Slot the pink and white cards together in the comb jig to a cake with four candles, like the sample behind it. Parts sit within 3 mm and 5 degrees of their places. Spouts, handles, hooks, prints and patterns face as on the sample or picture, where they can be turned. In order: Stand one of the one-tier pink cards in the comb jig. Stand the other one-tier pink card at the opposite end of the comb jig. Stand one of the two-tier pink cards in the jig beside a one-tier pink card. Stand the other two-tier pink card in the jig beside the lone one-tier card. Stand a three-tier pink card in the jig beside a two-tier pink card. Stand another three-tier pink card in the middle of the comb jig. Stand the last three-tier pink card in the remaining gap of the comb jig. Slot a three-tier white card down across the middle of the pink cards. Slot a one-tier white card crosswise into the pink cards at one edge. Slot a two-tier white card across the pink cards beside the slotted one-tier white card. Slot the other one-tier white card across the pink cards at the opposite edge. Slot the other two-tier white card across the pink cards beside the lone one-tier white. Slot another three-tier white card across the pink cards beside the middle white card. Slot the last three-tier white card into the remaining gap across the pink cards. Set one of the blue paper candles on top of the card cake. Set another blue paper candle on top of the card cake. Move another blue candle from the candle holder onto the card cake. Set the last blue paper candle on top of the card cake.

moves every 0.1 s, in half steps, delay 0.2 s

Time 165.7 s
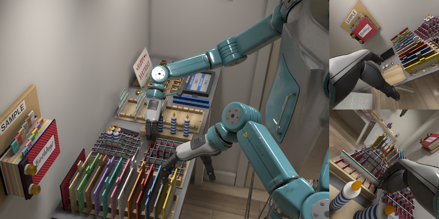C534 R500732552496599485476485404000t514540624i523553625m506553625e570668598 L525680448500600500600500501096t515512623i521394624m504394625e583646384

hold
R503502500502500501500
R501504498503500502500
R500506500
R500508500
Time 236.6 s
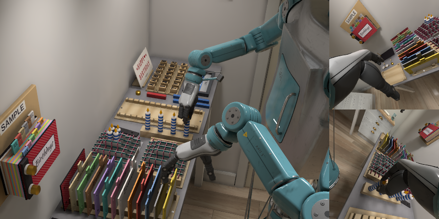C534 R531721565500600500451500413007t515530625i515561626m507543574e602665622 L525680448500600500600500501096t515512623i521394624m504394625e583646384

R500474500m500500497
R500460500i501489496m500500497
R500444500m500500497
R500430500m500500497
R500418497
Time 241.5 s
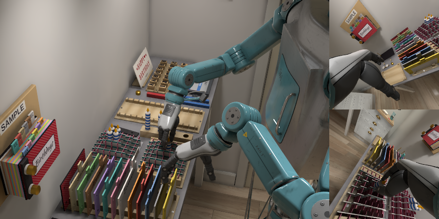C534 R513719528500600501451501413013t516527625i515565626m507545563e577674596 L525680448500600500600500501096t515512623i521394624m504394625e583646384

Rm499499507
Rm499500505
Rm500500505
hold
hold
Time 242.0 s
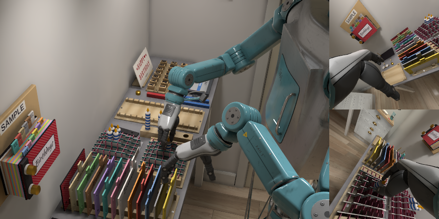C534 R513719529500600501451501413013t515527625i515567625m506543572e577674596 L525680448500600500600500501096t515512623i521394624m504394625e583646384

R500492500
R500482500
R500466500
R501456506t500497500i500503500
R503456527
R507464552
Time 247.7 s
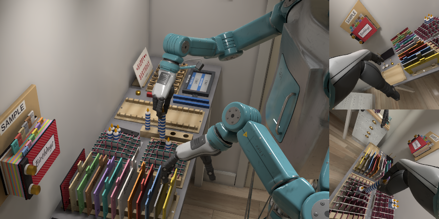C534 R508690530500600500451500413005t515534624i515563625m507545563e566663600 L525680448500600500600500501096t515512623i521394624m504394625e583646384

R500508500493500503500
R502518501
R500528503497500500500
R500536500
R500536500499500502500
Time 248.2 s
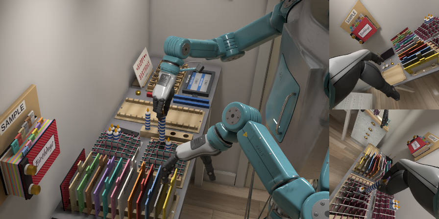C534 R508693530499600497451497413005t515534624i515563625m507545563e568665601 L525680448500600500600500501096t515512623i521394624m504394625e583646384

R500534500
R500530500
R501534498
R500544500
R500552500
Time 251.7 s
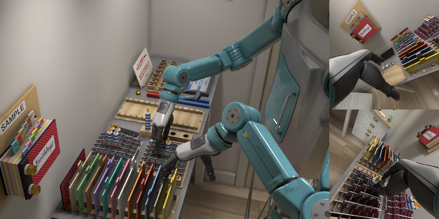C534 R508718530498600496451496413013t515527624i515567626m506544573e575672598 L525680448500600500600500501096t515512623i521394624m504394625e583646384

R499456512500512500500t501497500i500503500
R500470524501524498500t500497500
R500484534500532497500
R498492540500536497500
R497498545501538498500
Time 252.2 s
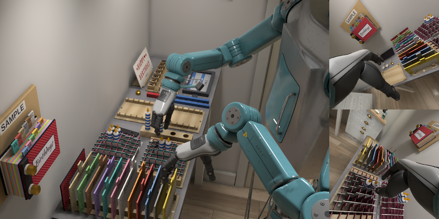C534 R508708534498600497441496419017t515524624i515569626m506543574e575670601 L525680448500600500600500501096t515512623i521394624m504394625e583646384

R499500546501540498500
R499500546501540498500
R499500546500538500500
R499500543502538501500
R497500545503538500500
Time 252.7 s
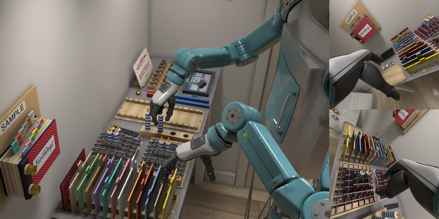C534 R507707545499600498417498445018t515524624i515569626m506543574e582671605 L525680448500600500600500501096t515512623i521394624m504394625e583646384

R497500545501538498500
R499502546501538498500
R500502544501538498500
R500502544501538498500
R497504545501538498500
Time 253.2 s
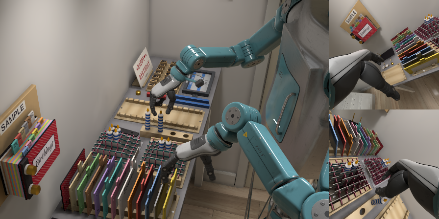C534 R507707558499600499403499477018t515524624i515569626m506543574e588673607 L525680448500600500600500501096t515512623i521394624m504394625e583646384

R497508542501538498500
R499514539501536498500
R498518533503532500500
R498520523503528500500
R499522512501522498500
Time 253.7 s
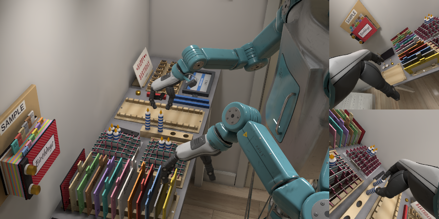C534 R507710569500600499401500511018t515524624i515569626m506543574e592676605 L525680448500600500600500501096t515512623i521394624m504394625e583646384

R500522503500512500500
R502520501
R500512500
R500504500500500500500
hold
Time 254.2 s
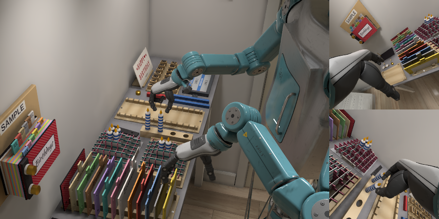C534 R507714571500600500403500524018t515524624i515569626m506543574e593678602 L525680448500600500600500501096t515512623i521394624m504394625e583646384

hold
R501506498
R501514498
R501522498
R502524501
R502520501
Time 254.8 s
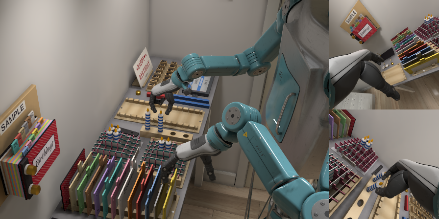C534 R507717571500600500403500524018t515524624i515569626m506543574e594678601 L525680448500600500600500501096t515512623i521394624m504394625e583646384

R500516500t500504500i500496500
R500510500t500506500i500494500
Ri500494500
Rt500505500i500494500
Rt500504500i500494500
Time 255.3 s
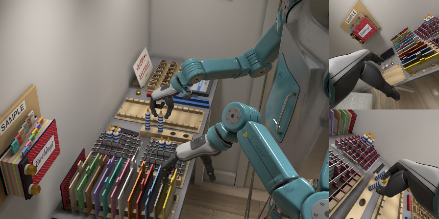C534 R507721571500600500403500524011t515528624i516565626m506543574e595679601 L525680448500600500600500501096t515512623i521394624m504394625e583646384

Rt500504500i501493500
Rt500502499i501496498
Rt500507498i501493497m500500498
R500496500t501511496i501490496m500500497
R500486500m500500497
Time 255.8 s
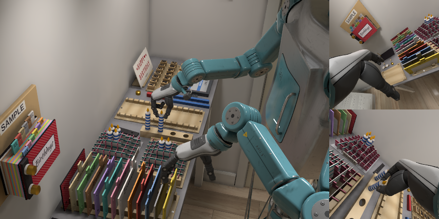C534 R507721571500600500403500524007t515530625i516560626m506543574e595679601 L525680448500600500600500501096t515512623i521394624m504394625e583646384

R500472500t501511497i502490497m500500497
R500456500m500500497
R500440500m500500497
R500426500
R501412496m500500497
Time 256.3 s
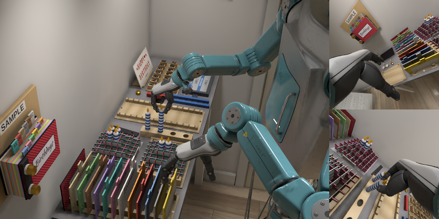C534 R507714571500600500403500524006t515531624i516560625m507544569e594678601 L525680448500600500600500501096t515512623i521394624m504394625e583646384

R503402490
R504408471m500500497
R510428441
R518454417m500501497
R521478402
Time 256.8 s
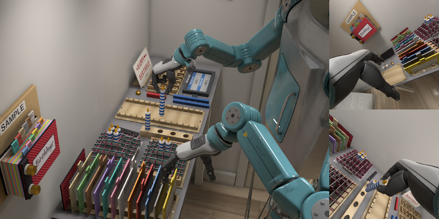C534 R508691567500600500403500524006t515531624i516560625m507544565e585675601 L525680448500600500600500501096t515512623i521394624m504394625e583646384

R520494399
R518500405
R516506418
R514510436
R510514455
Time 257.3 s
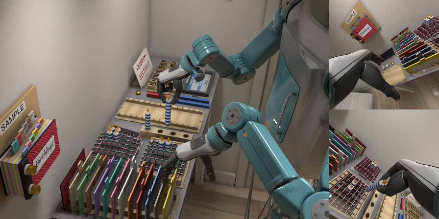C534 R513687542500600500403500524006t515531624i516560625m507545563e576678585 L525680448500600500600500501096t515512623i521394624m504394625e583646384

R506518477
R503516492
hold
hold
hold
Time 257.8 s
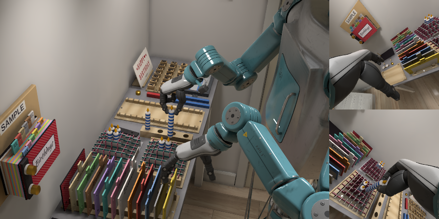C534 R515690534500600500403500524006t515531624i516560625m507545563e576679578 L525680448500600500600500501096t515512623i521394624m504394625e583646384

R498508503
R496518502501500498500
R499530502t502510498e506502509
R500536500
R499536502
R500530500
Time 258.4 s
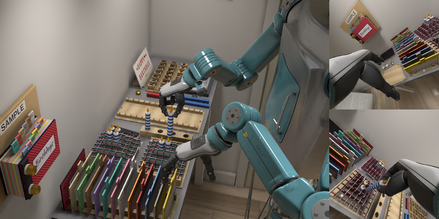C534 R514694534501600500403501524006t515531624i516560625m507545563e577680579 L525680448500600500600500501096t515512623i521394624m504394625e583646384

R500526500
R500528500
R500536500
R500546500
R500552500
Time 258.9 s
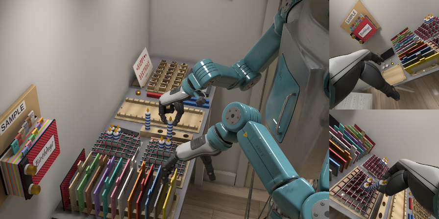C534 R514702534501600501403501524006t516531624i516560625m507545563e581681581 L525680448500600500600500501096t515512623i521394624m504394625e583646384

R500552500
R500546500
R500538500
R500528500
R500518500
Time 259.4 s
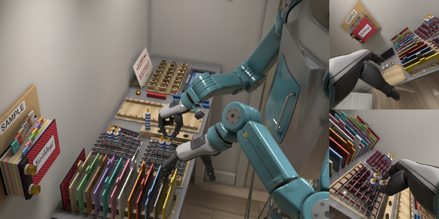C534 R514715534501600500403501524006t516531624i516560625m507545563e586683581 L525680448500600500600500501096t515512623i521394624m504394625e583646384

hold
R500502500
hold
hold
Rt501505499i500495499
Rt500501500i500499500
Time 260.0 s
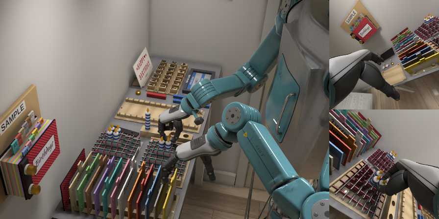C534 R514719534501600500403501524006t516531624i516560625m507545563e587684581 L525680448500600500600500501096t515512623i521394624m504394625e583646384

Rt500499500i500501500
Rt500498500i500501500
Rt500498500i500502500
Rt500497500i500502500
Rt500497500i500504500m500500501
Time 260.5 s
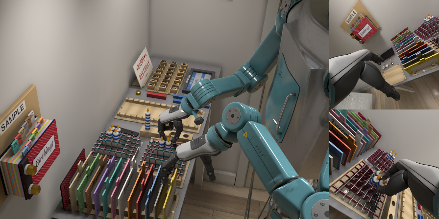C534 R514719534501600500403501524009t516529625i516562626m507545563e587684581 L525680448500600500600500501096t515512623i521394624m504394625e583646384

Rm500500502
Rt500499500m500498507
Rm500498508
Rm500500507
Rm499501504
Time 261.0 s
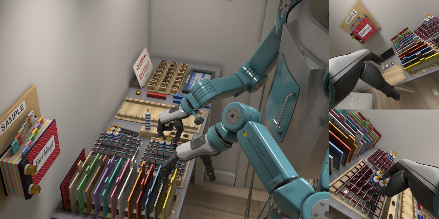C534 R514719534501600500403501524014t516526625i516566626m507544566e587684581 L525680448500600500600500501096t515512623i521394624m504394625e583646384

Rm499500502
Rm500500502
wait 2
R500492500
R500482500e491496506
R500466500
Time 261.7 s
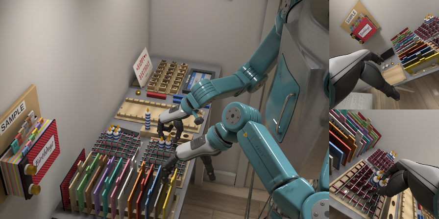C534 R514719534501600500403501524014t516526625i516567626m506543574e587684581 L525680448500600500600500501096t515512623i521394624m504394625e583646384

R499454504t499499500i499502500
R493454517502490501500t499498500i499503500
R485464531502480501500
R475480549500472500500i500502499
R469494561498468499500
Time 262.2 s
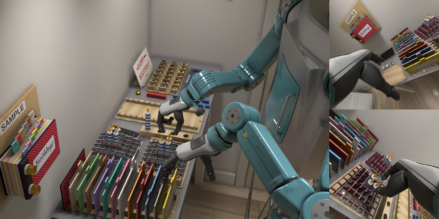C534 R514710536500600501402500522016t515525625i515568626m507544574e584682583 L525680448500600500600500501096t515512623i521394624m504394625e583646384

R466498569500464500500t500499500
R466498569500464500500
R466500569500464500500
R466500569500464500500
R466500569498464499500
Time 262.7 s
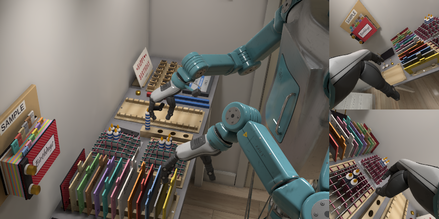C534 R506707551500600501400500492018t515524625i515570625m507544574e583675600 L525680448500600500600500501096t515512623i521394624m504394625e583646384

R467502567497466500500
R469508561499468502500
R473514555500470500500
R482522539500476500500
R488526523500482500500
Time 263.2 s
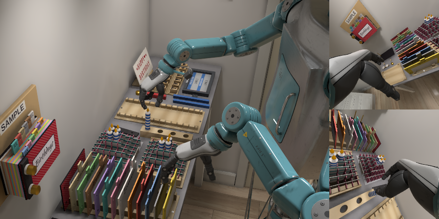C534 R497708569500600501408500461018t515524625i515570625m507544574e582665614 L525680448500600500600500501096t515512623i521394624m504394625e583646384

R496526509500488500500
R499520502
R501512498
hold
hold
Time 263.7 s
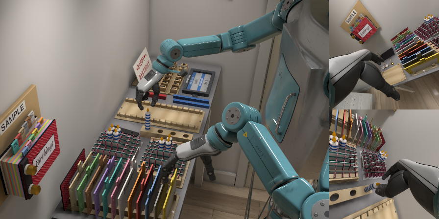C534 R494714575500600500414500448018t515524625i515570625m507544574e581663615 L525680448500600500600500501096t515512623i521394624m504394625e583646384

hold
R501508498
R503514500
R503522500
R500524500
R500522500
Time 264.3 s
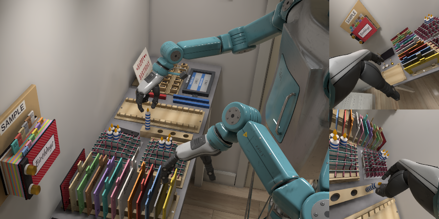C534 R495716575500600500414500448018t515524625i515570625m507544574e581664614 L525680448500600500600500501096t515512623i521394624m504394625e583646384

R500516500t501504499i500499500
R500510500t501507499i500496500
R500504500t500506500
Ri500496500
Rt500503500i500496500
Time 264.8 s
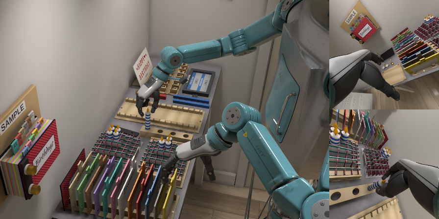C534 R495720575500600500414500448016t515526624i515570625m507544574e581665613 L525680448500600500600500501096t515512623i521394624m504394625e583646384

Rt500504500i500496500
Rt500504500i500496500
Rt500504500i500496500
R500494500t500502499i500497499
R500486500t501506498i501494498m500500498
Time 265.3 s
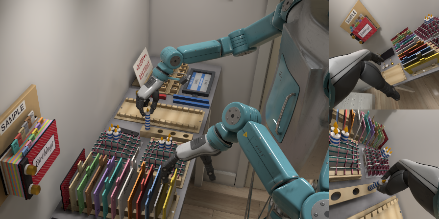C534 R495721575500600500414500448006t515532625i515563626m507544574e581665613 L525680448500600500600500501096t515512623i521394624m504394625e583646384

R500470500t501510497i502491497m500500497
R500454500m500500497
R499436502498502499500t501510497i501491497m500500497
R499420502m500500497
R501406496m500500497
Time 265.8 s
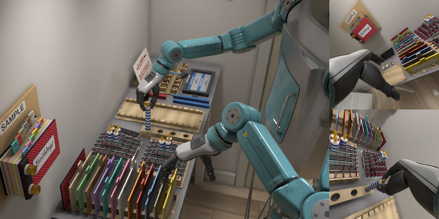C534 R495713575500600500414500449004t515534624i516562625m507544571e581663614 L525680448500600500600500501096t515512623i521394624m504394625e583646384

R506400487t500508498i501492498m500500497
R513408465t500504499i501496499m500500497
R522432437t500503499m500500497
R531460412t500505499
R536484401t501506498i501494498
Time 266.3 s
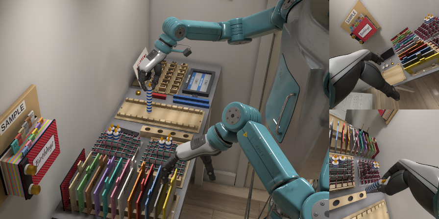C534 R496691571500600500414500449005t515533624i515562625m507544567e578657618 L525680448500600500600500501096t515512623i521394624m504394625e583646384

R538496399t501508498i501493498m500501499
R534500404i501492498m500501498
R530502416t501509497i501491498
R525508434t501508498i501492498
R517514456t501507498i501493498
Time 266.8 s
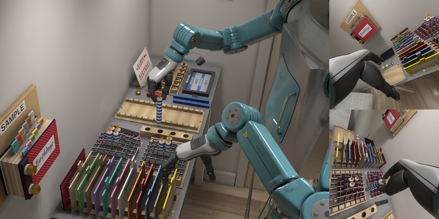C534 R506686544500600500414500449005t515534624i516562625m507545564e572662609 L525680448500600500600500501096t515512623i521394624m504394625e583646384

R509520477t500503499i500496499
R504516491m500500502
hold
Rm500499503
hold
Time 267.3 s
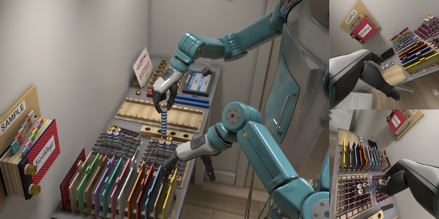C534 R509690536500600500414500449006t515533624i515562625m507545564e571666603 L525680448500600500600500501096t515512623i521394624m504394625e583646384

hold
R500508500499500502500
R502518501498500503500
R502532501
R502540501499500502500
R500538500
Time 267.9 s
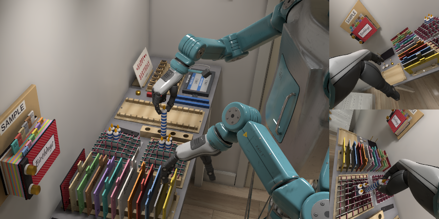C534 R509691536499600499414499449005t515533624i515562625m507544566e572666603 L525680448500600500600500501096t515512623i521394624m504394625e583646384

R500532500
R500530500
R500532500
R501542498
R500552500
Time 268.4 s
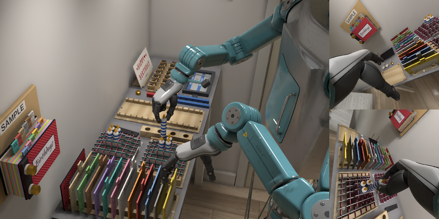C534 R509701536499600499414498449005t515533624i515562625m507544566e576669603 L525680448500600500600500501096t515512623i521394624m504394625e583646384

R500554500
R500548500
R500540500
R501528498
R501522498
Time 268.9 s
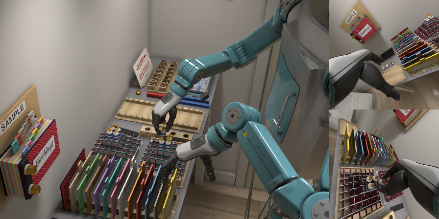C534 R509713536499600498414498449005t515533624i515562625m507544566e580672602 L525680448500600500600500501096t515512623i521394624m504394625e583646384

R500518500
hold
hold
hold
Rt500502500i500498500
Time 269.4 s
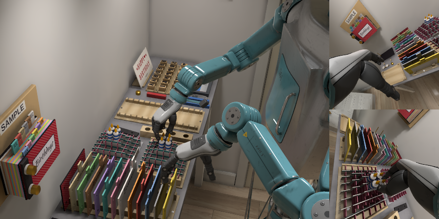C534 R509719536498600498414498449005t515533624i515562625m507544566e581674601 L525680448500600500600500501096t515512623i521394624m504394625e583646384

Rt500501500i500499500
Rt500499500i500501500
Rt500498500i500502500
Rt500497500i500502500
Rt500497500i500502500
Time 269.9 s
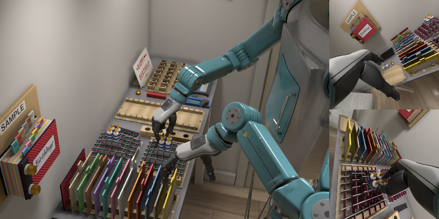C534 R509719536498600498414498449007t515532624i515563626m507544566e581674601 L525680448500600500600500501096t515512623i521394624m504394625e583646384

Rt500497500m500500502
hold
Rt500498500i500501500m500500502
Rm499500502
Rm499500502
Rm500500502
Rm500500502
Rm500500502
Rm500500502
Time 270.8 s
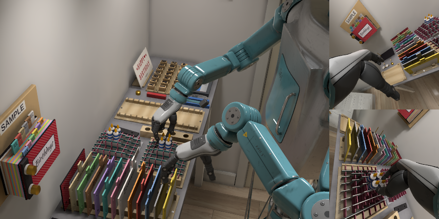C534 R509719536498600498414498449013t515527624i515567626m506544570e581674601 L525680448500600500600500501096t515512623i521394624m504394625e583646384

Rm500500502
R500494500m500500502e494492505
R500482500t501497500i500502500m500500502
R499466502t501492500i500508500
R502454501t500487500i500513500
R503440507t500484500i500516500
R504430518
